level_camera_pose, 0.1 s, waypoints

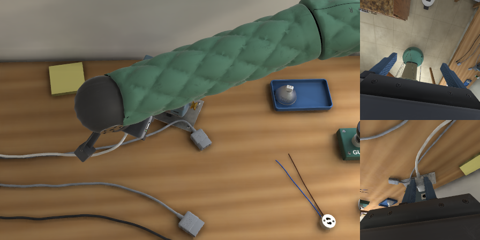R -43 845 442, 16 93 34, -91 0 41, 21. L -97 392 -301, 0 100 0, -7 0 100, 110. Camera 954, 6 88 47, 100 -6 0
R489711360516593534409500541021 L476598175500600500493500600110

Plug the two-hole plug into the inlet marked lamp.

R490711360514593535407500537000
